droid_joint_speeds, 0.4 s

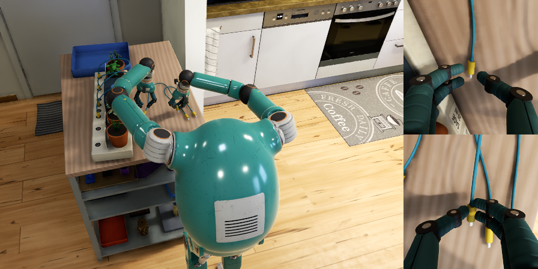R joints 94 20 -59 73 59 -83 143, 588 83 49, 29 17 -94, 26 -96 -9, 5, tips 0 -11 144, 12 11 146, -12 12 147. L joints 100 50 -77 64 -92 90 -74, 618 243 60, -3 13 -99, -34 -93 -11, 19, tips 0 18 144, 12 -18 146, -12 -17 146. Torso joints 431. Base. Camera -876 317 1293, 69 -18 -70, -22 -97 2

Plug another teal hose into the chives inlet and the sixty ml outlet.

[0.00, 0.00, 0.00, 0.00, 0.00, 0.00, 0.00, 1.00, 0.000, 0.000, 0.000, 0.000, 0.000, 0.000, 0.000, 0.000, 0.000, -0.14, -0.03, -0.02, -0.02, -0.05, -0.16, -0.06, 0.83, 0.000, 0.006, 0.003, 0.000, -0.004, 0.003, 0.000, -0.006, 0.003, 0.000, 0.000, 0.000, 0.000]
